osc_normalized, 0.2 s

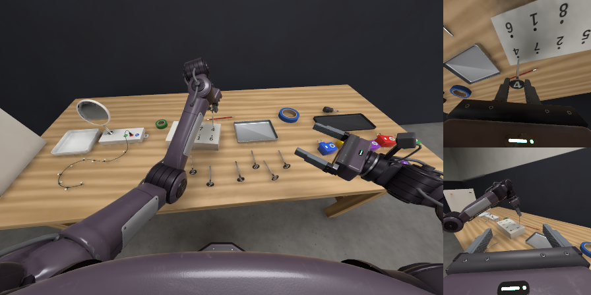R 407 -246 265, 67 74 -7, 74 -67 5, 110. L 686 42 163, 35 -17 -92, 42 91 -1, 31. Camera 131 -2 569, 63 0 -78, 0 -100 0

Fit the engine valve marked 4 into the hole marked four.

[0.000, 0.000, 0.000, 0.000, 0.000, 0.000, -1.00, 0.001, -0.006, -0.019, 0.000, 0.000, 0.000, 1.00]
